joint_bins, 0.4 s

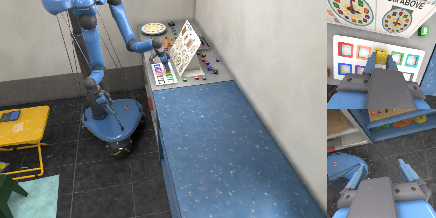R joints 73 -7 120 28 -112 -84, 259 -463 773, 40 16 -90, 38 -93 0, 94. L joints -32 21 97 -16 -107 50, 534 -4 828, 28 12 -95, 40 -92 0, 32. Torso joints 586. Base. Camera 972 -1713 1884, -21 74 -63, 97 24 -4

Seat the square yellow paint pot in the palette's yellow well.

128 128 128 128 128 128 255 128 126 126 128 131 129 0 128 128 128 128
